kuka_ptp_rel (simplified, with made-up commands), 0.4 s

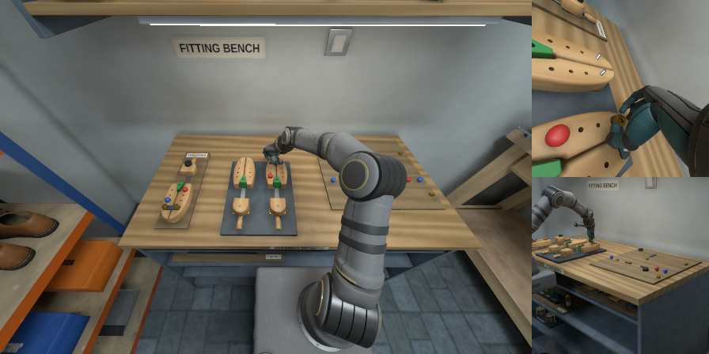R joints 18 38 36 87 -9 29 -25, 586 138 60, -1 -2 -100, 80 61 -3, 12, tips 14 22 90, 15 57 92, 5 36 61. Torso joints 475. Base. Head 0 49. Camera 17 159 623, 65 0 -76, 0 -100 0

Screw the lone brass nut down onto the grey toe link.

PTP_REL {A1 2.19, A2 13.36, A3 9.50, A4 -15.04, A5 -1.79, A6 18.97, A7 -26.06}
GRIP(12.5)
SET_middle({middle_x 0.3, middle_y -0.1, middle_z 1.3})
